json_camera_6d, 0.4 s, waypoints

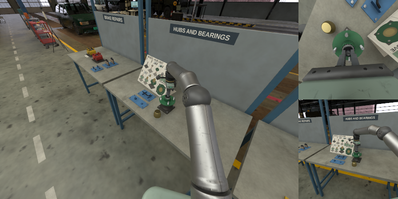R 146 -40 869, 0 75 67, 2 -67 75, 15. Camera 697, 0 -75 -66
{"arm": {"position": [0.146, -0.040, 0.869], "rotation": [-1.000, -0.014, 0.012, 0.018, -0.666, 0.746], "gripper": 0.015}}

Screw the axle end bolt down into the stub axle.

{"arm": {"position": [0.146, -0.040, 0.869], "rotation": [-0.673, -0.493, 0.551, 0.740, -0.448, 0.502], "gripper": 0.026}}
